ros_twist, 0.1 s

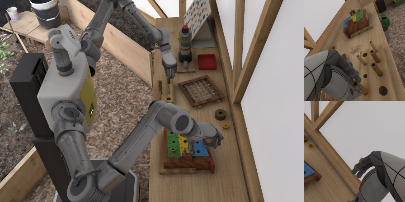R 612 -383 342, 0 0 -100, 94 34 0, 66, tips 12 10 134, 25 92 135, 7 92 135, -11 43 71. L 491 337 84, 0 0 -100, -43 90 0, 7, tips 16 -38 134, 26 -62 135, 7 -61 135, -11 -43 67. Base. Camera 517 -1117 1268, -7 73 -69, 100 3 -7

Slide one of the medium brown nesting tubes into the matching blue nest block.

right_twist: {linear: {x: 0.000, y: 0.000, z: 0.000}, angular: {x: 0.00, y: 0.00, z: 0.00}}
right_gripper: {position: 0.066}
right_thumb: {thumb_x: 0.000, thumb_y: 0.000, thumb_z: 0.000}
right_index: {index_x: 0.000, index_y: 0.000, index_z: 0.000}
right_middle: {middle_x: 0.000, middle_y: 0.000, middle_z: 0.000}
right_ring: {ring_x: 0.000, ring_y: 0.000, ring_z: 0.000}
left_twist: {linear: {x: 0.006, y: -0.021, z: 0.125}, angular: {x: 0.00, y: 0.00, z: 0.00}}
left_gripper: {position: 0.000}
left_thumb: {thumb_x: 0.000, thumb_y: 0.000, thumb_z: 0.000}
left_index: {index_x: 0.000, index_y: 0.000, index_z: 0.000}
left_middle: {middle_x: 0.000, middle_y: 0.000, middle_z: 0.000}
left_ring: {ring_x: 0.000, ring_y: 0.000, ring_z: 0.000}
cmd_vel: {linear: {x: 0.000, y: 0.000}, angular: {z: 0.00}}
